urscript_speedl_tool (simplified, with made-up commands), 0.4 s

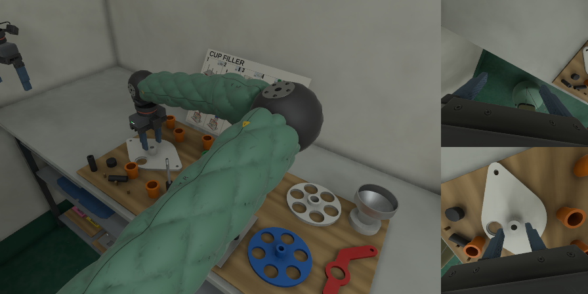R -206 585 748, 0 100 0, 64 0 77, 45. L -625 409 800, 0 100 0, 94 0 -33, 110. Base. Camera 647, 3 62 78, 100 -4 0

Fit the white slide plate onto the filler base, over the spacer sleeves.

right: speedl(in_tool([-0.002, -0.002, 0.060, 0.00, 0.00, 0.00]), a=5)
right: rq_move(150)
left: speedl(in_tool([0.000, 0.000, 0.000, 0.00, 0.00, 0.00]), a=5)
left: rq_move(0)
set_base([0.000, 0.000, 0.000])
